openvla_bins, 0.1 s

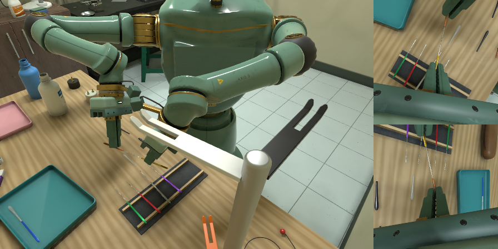R -190 48 629, 3 99 13, -37 13 -92, 4. L -89 83 588, -44 65 62, 43 -45 78, 3. Camera 534, 0 -76 -65

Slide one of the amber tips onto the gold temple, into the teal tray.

129 128 128 128 128 128 0 128 128 128 128 128 128 0
